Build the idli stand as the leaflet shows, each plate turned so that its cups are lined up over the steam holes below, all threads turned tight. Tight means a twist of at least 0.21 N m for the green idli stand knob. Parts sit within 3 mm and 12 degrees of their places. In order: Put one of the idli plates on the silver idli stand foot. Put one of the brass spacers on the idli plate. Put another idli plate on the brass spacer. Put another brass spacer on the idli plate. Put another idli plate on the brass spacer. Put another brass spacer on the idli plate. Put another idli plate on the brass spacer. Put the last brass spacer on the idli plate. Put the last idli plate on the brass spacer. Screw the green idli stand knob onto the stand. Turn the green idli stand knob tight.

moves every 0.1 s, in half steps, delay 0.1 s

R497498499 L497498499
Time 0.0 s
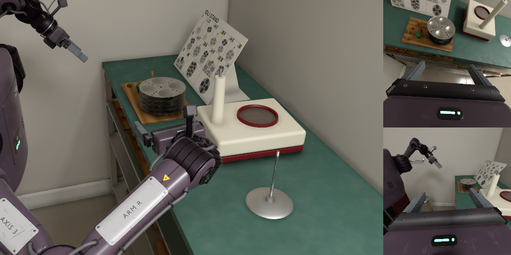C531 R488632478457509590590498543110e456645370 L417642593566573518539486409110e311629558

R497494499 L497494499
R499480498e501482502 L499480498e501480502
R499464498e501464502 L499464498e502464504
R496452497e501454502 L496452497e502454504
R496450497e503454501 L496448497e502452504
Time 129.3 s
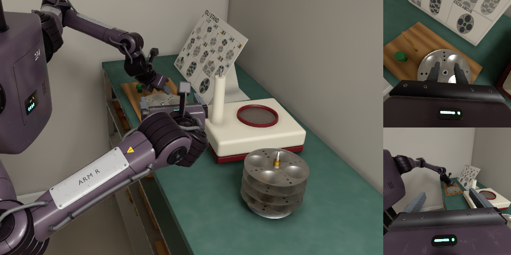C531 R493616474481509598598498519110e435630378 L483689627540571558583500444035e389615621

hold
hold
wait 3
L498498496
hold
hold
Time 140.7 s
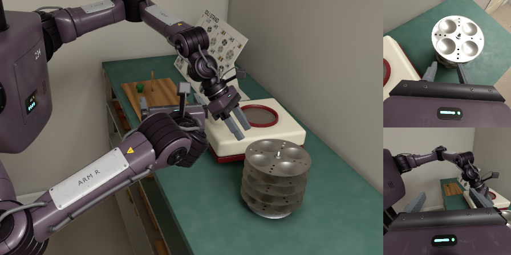C531 R494616474482509598598498519110e434629378 L543662513558578474461498408050e460596591

L424516576505482513500
L428518578504482512500
L432518581502482512500
L435518584502480512500
L439518586502478512500e448506539
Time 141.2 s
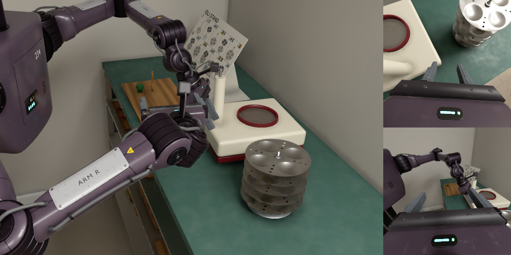C531 R493616474481509598598498519110e434629378 L523667534552584486477498403050e447598605

L443518589502478512500e448506534
L448518590500478513500e443514534
L452518593500478513500e443516530
L454518594500478513500
L459518594499476512500
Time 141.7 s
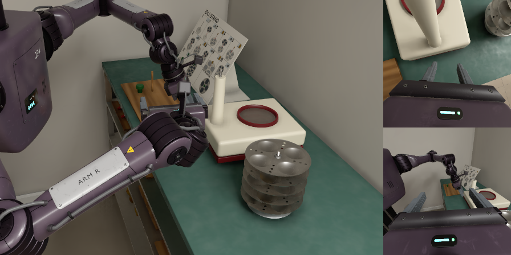C531 R493616474481509598598498519110e434629378 L509673559543590497498497400050e429601616

L462518596499476512500
L462518596498476514500
L462516595498476513500
L461516593499476512500
L459516594499478512500
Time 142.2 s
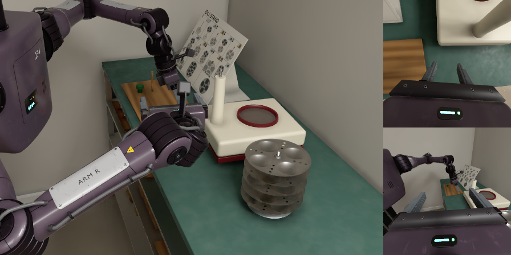C531 R494616474482509598598498519110e434629378 L498678586532595503521496402050e413606621

L458516592499480512500
L454516589498480513500
L452514589497480511500
L449514588497482511500e470514498
L448512586497482511500e475510500
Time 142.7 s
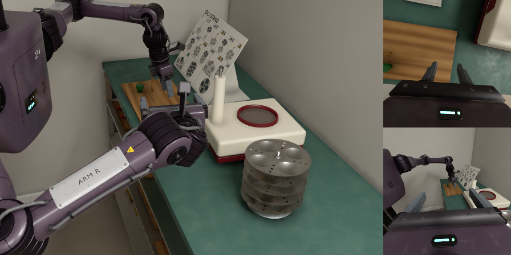C531 R494616474482509598598498519110e434629378 L486683612520598506541497409050e401609622

L447512584497484511500e478496500
L443514584497486511500e483484502
L442512582497486511500e488480502
Re505498502 L441510581497486511500e493476499
Re505498502 L441510576496488509500e500474500
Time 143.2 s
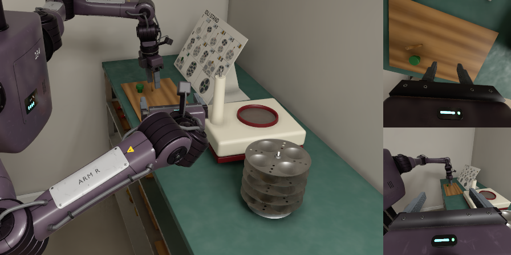C531 R493616474481509598598498519110e434629378 L471687637509600504555499416050e393608622

L447508566496490509500e506480499
L455506553497492506500e511484499
L468504537497496504500e509488500
L478500523499498503500e509492500
L488498511e509492500
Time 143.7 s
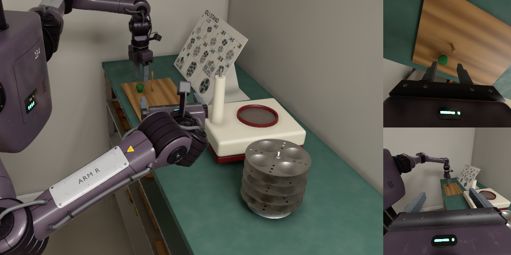C531 R493616474481509598598498519110e434629378 L458690654501600500562499421050e393602622

L493500504
hold
hold
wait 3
L497496495
L499496494
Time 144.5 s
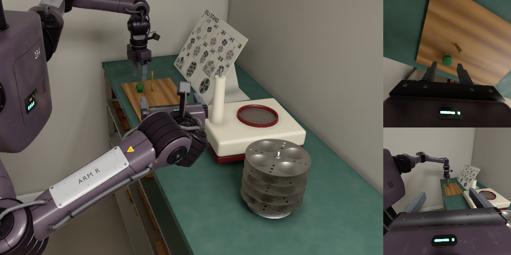C531 R494616474481509598598498519110e434629378 L457690656500600500562500421050e394601622

hold
hold
hold
L497518499
L497538499
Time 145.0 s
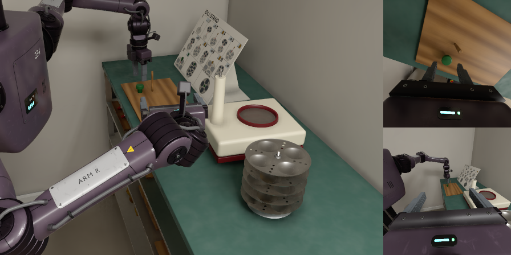C531 R493616474481509598598498519110e434629378 L457690655501600500562500421050e393601622

L496540497
L496532497
L498526496
L499520498
L497510499
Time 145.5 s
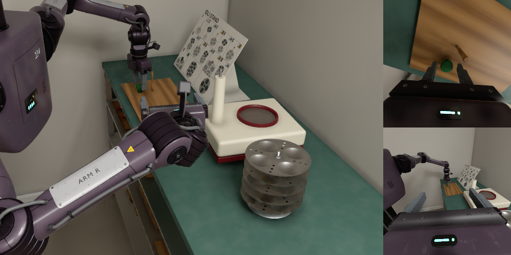C531 R493616474481509598598498519110e434629378 L457700655500600500562500421050e396602622

hold
hold
hold
L499498498500498500460
L499498498500498500460
L499498498500500500460
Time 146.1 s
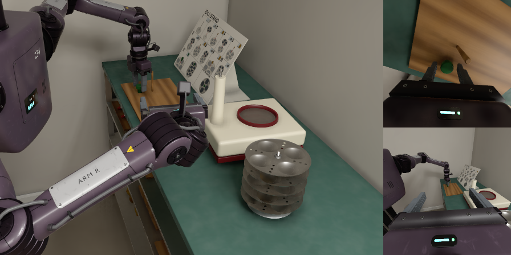C531 R493616474481509598598498519110e434629378 L457701655500600500562500422050e396602622

hold
hold
L497496499500500500464
hold
hold
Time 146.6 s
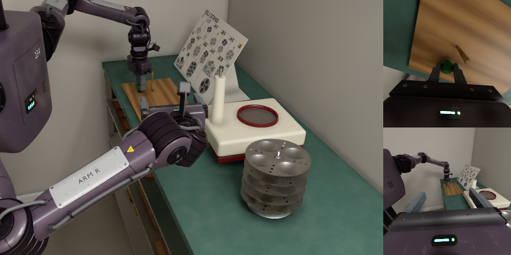C531 R493616474481509598598498519110e434629378 L457701655500600500562500422030e397602622

L499490498
L499474498
L496462497
L496460497
L498466496
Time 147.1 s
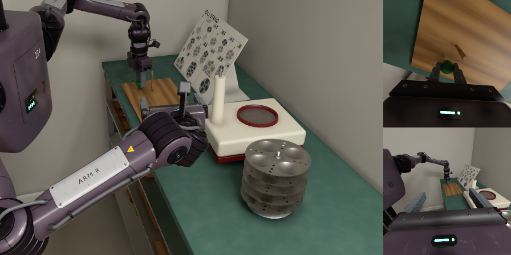C531 R494616474481509598598498519110e434629378 L457697655500600500562500422030e395602622

L499474498
L499482498
hold
hold
hold
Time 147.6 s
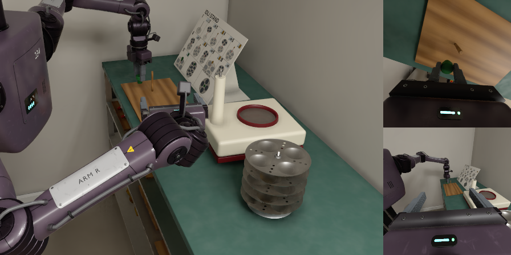C531 R494616474481509598598498519110e434629378 L457691655500600500562500422030e394601622

L485480488e487486498
L472458476500502500500e467466493
L457442466e457448486
L453434457500502500500e453436479
L460440442500508500500e457430473
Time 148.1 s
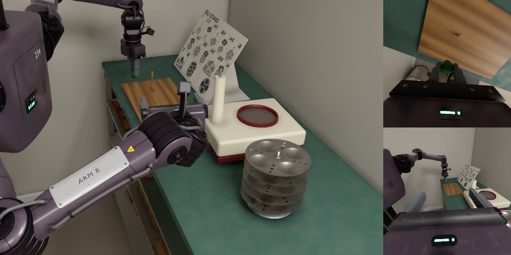C531 R493616474481509598598498519110e434629378 L450681650500600500562500421030e387593620

L469448428500512500500e465428468
L476450424e472426463
L478450428497500499500e474440464
L479454439497494499500e474466473
L482458453498492501500
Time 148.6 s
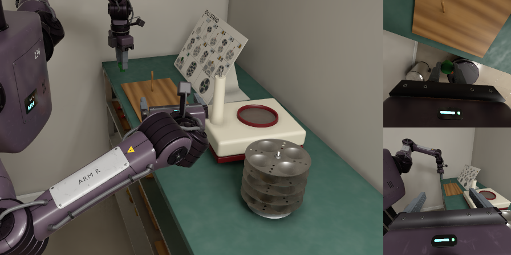C531 R494616474481509598598498519110e434629378 L443667631500600500558500418030e376574610

L487468466498492501500
L491478478500494500500
L494488489
hold
hold
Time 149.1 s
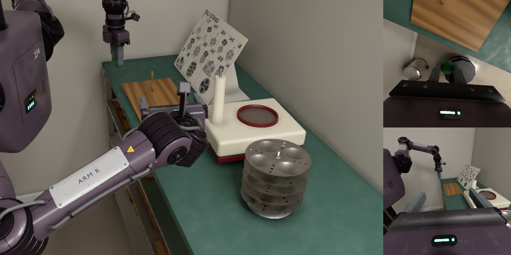C531 R494616474481509598598498519110e434629378 L440661624500600500562500421030e370571607

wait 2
B501498497
L498498496 B505494487
B510487472
B515481458
B520475448
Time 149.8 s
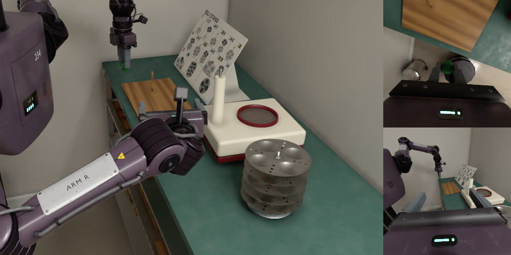C531 R494616464487509599599498513110e431629373 L450661617500600500557500418030e377571604

B523470439
B524467433
B525466429
B525466429
B524467432
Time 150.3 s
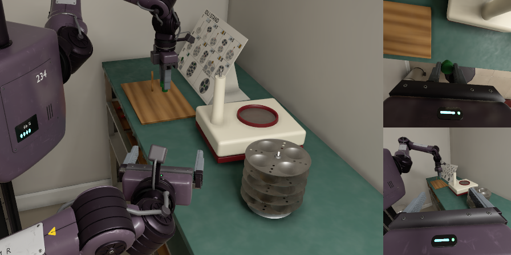C531 R494616415512509599599498488110e411629345 L490661575500600500535500406030e414571583

L496498502 B522470438
B519475447
B515481458
B510487472
B505493486
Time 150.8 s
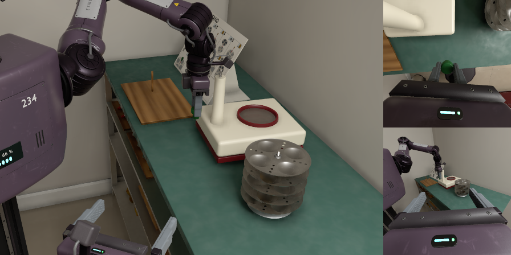C531 R484616377532509594595498468110e387629325 L512660534500600501515501401030e442571556

hold
hold
hold
hold
hold
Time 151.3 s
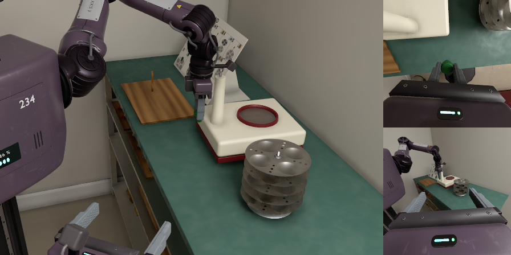C531 R483616376534509594594498467110e384629323 L514661533500600500514500401030e444571552

hold
hold
hold
hold
L501498497500498500500
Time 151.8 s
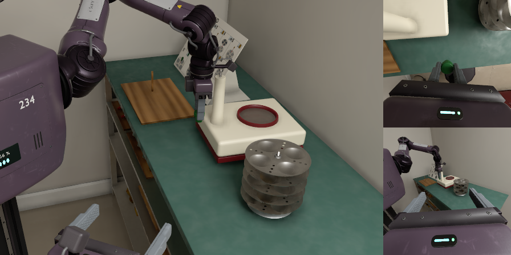C531 R483616376534509594594498466110e384629323 L514661532500600500514500401030e445571552

L515494485500492500500e524492494
L534488471500484500500e544482486
L553484459500476500500e564478476
L566482450500470500500e575480470
L571480445499468498500e578486468
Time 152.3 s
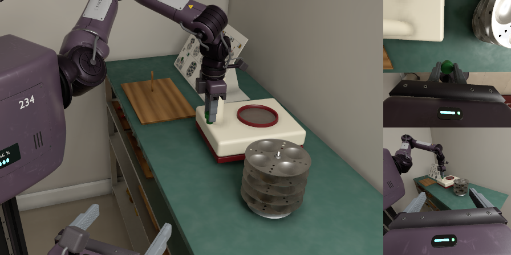C531 R484616376534509594594498466110e384629323 L523658525500600500528500404030e453568549

L569480446499468498500e575486463
L569480446499468498500e575492458
L571480445499468498500e572488449
L571478445499468498500e570488441
L571478445500468500500e570494439
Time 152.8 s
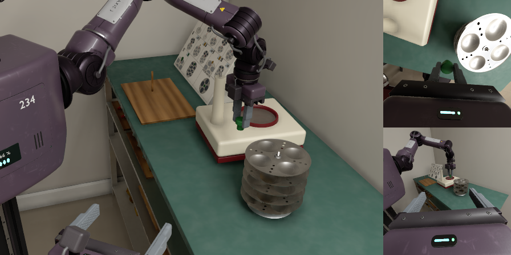C531 R484616376534509594594498466110e384629323 L546653508500600500559500419030e477563535

L568480449500468500500e566498436
L564482450499470498500
L556484455499474498500
L544484463501478497500
L530488475499486498500
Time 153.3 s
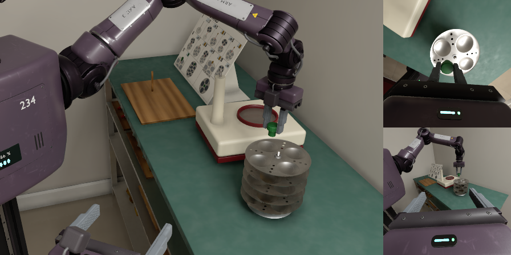C531 R484616375534509594594498466110e384629323 L562649496500600500578500437030e490563521

L518492484500492500500
L510494493500494500500
L503496496
hold
hold
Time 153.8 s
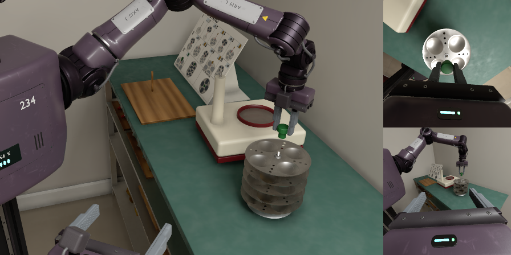C531 R484616375534509594594498466110e384629323 L567647493500600500582500442030e494563514

hold
hold
L496516500
L495534498
L495540498
L496534500
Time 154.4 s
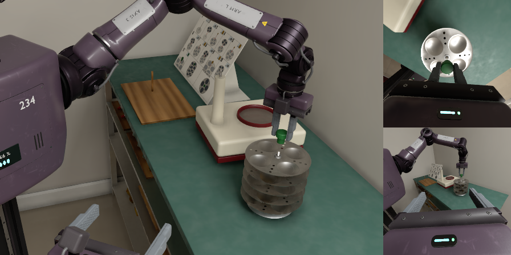C531 R484616375534509594594498466110e384629323 L566653492500600500582500442030e495564515

L496526500
L496518500
L496514500
L496512500
L496510500
